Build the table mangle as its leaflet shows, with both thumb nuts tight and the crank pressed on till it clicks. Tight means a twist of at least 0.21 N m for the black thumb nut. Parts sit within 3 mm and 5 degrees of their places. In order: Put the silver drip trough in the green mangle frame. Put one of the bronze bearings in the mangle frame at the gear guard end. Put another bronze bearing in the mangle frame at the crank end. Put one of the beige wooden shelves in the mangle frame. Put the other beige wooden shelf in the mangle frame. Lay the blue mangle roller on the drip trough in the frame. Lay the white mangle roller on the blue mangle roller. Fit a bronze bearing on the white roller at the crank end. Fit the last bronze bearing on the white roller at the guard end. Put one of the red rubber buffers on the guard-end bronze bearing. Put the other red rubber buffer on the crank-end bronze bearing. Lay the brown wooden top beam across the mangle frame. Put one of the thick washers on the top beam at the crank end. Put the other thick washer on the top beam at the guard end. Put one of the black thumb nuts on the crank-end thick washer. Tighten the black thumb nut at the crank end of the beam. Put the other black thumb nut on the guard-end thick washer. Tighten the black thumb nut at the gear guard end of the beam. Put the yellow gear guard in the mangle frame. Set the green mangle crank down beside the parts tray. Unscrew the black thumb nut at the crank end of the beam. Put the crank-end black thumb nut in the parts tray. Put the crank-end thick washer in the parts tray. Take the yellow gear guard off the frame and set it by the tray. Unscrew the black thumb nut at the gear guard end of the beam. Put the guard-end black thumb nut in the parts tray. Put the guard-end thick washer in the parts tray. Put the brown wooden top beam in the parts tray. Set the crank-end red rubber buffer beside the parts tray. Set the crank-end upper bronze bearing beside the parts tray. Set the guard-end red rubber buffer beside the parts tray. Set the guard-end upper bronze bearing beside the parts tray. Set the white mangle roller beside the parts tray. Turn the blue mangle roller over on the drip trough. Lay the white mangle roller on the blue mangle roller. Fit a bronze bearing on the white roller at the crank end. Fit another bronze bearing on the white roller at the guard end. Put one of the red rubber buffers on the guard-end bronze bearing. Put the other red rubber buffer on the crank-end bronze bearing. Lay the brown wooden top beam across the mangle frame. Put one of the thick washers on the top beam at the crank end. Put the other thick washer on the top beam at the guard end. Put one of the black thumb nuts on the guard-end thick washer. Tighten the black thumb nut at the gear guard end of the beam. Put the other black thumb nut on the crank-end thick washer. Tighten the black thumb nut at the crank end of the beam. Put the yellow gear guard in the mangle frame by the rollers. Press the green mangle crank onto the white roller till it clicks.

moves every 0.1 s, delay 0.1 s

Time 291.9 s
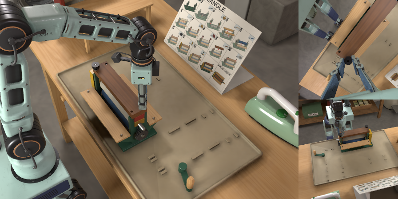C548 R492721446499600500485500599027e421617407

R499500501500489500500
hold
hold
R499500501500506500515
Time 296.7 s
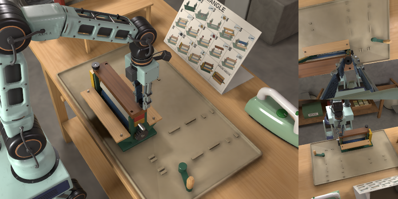C548 R491721446499600500584501445029e420617407

R500500502500446499500
R500500502500447500500
R500500502500446500500
R500499502500446499500
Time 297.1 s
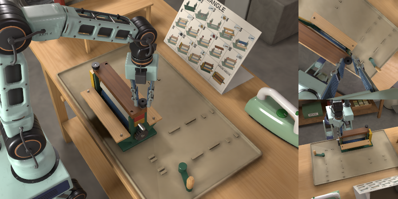C548 R492721446499600500597501522028e421617407

R499499502500446499500
R499499502500446500500
R499499502500446500500
R499499501500446500500
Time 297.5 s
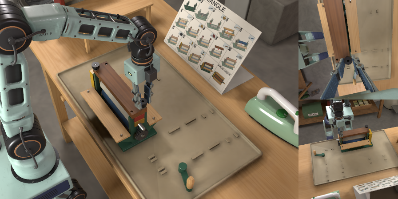C548 R492720446500600500552501586028e421617407

R499499501500446500500
R499499501500446500500
R499499501500450500500
R499500501500468500500
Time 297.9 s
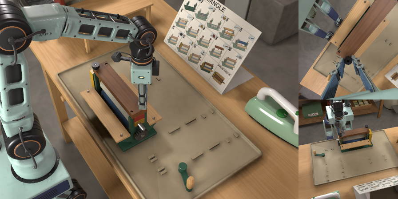C548 R492720447500600500480500598028e421617407

hold
hold
R499500501500500500500
R499500501500501500514
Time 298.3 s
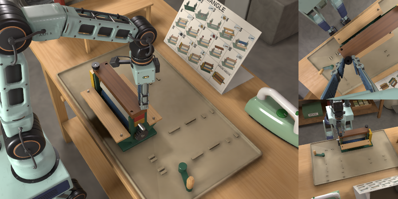C548 R492720447500600500476500597029e421617407

R499500501500506500506
R499499500500514500500
R500499499501530500500
R500500500501545500500
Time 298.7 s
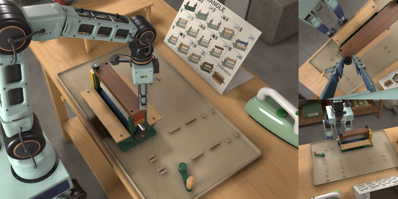C548 R491720447500600500499500600035e420617407

R500500500500552501500
R500500500500553501500
R500500500500553500500
R500500500500553500500
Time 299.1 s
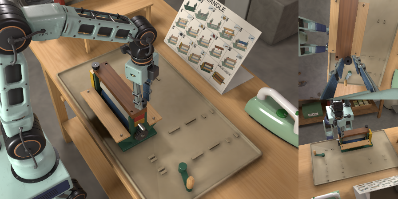C548 R491720447500600500577500564035e420617407

R500500500500554500500
R500500500500553500500
R500500500500553500500
R500500500500550500482
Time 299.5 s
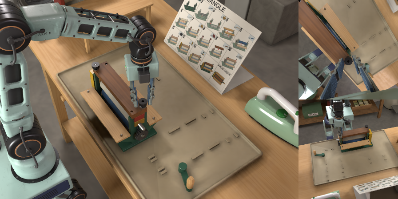C548 R491720447500600500600500490035e420617407

R500500500501531500500
R500500500501507500500
R499500500500479501500
R499500500499458500500
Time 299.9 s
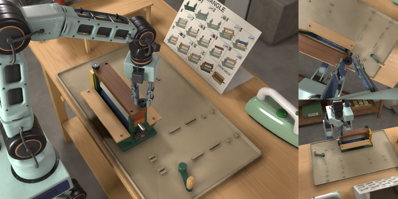C548 R492720447500600500599500486028e420617407

R499499500500449500500
R500499500500447500500
R500499500500447500500
R500499500499446500500
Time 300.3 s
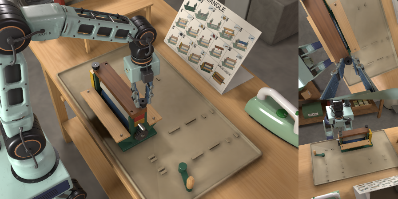C548 R491720447499600500581500559028e420617407

R500499500500447500500
R500499500500451499500
R500500500500469499500
hold
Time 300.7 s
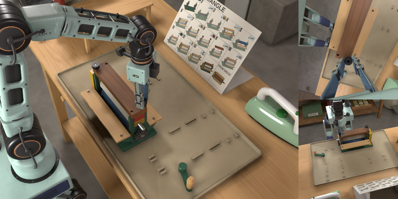C548 R491720447500600500526500597027e420617407

hold
R500500500500500500500
hold
R500499500
R500495500
R500489499
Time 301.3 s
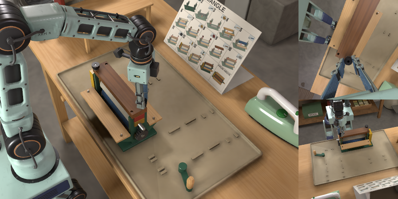C548 R491719447500600500526500597027e420617406

R499483494
R498482487
R496494476500501501500
R495509466500502501500
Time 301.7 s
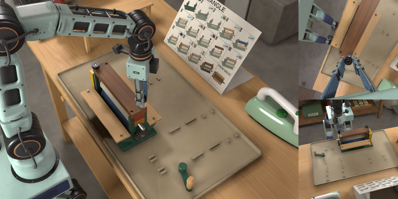C548 R491713443500600500526500597027e415616404

R494522460500502500500
R493529459500502500500
R494535463
R495540469499502500500
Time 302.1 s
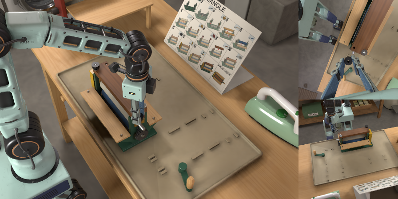C548 R488725424499600501529499596027e413616401

R497544478
R498547485499502499500
R499550492
R499550497500502500500
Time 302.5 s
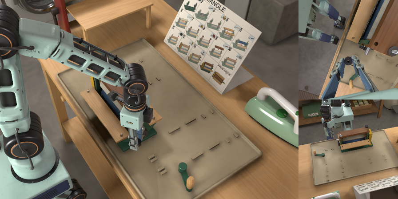C548 R487743417499600500532500595027e423617404

R500546500500502500500e538509507
R500542500
R500532500500501499500
R499523501
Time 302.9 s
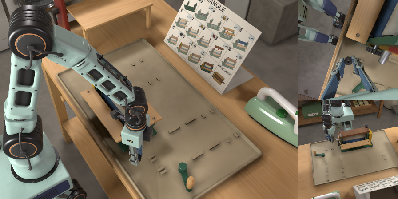C548 R486763416498600500533501594027e438621407

R500514501
R500508500
R500504500
R500502500
